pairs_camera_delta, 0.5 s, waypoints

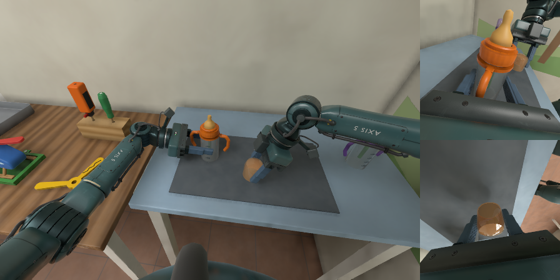R 122 84 537, -37 69 62, -1 67 -74, 52. L -3 13 607, 98 14 14, 1 67 -75, 57. Base. Camera 472, 0 -74 -67

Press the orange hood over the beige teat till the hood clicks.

R: position x=-15 y=-95 z=-68 rotation rx=-0.3 ry=+3.7 rz=+3.2 grip=-10 | L: position x=+0 y=+0 z=+0 grip=-6 | base forward=+0 left=+0 turn_left=+0.0
